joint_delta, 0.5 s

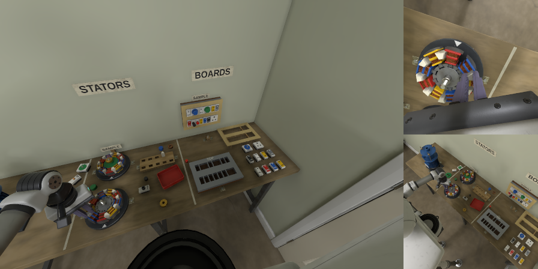R joints -101 87 94 111 93 87 139, 567 324 58, 0 -1 -100, -50 86 -1, 11. Torso joints 624. Base. Camera 249 -26 640, 69 -23 -68, -32 -95 0

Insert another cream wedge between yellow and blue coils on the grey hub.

R500501501500501498500513 B500500500
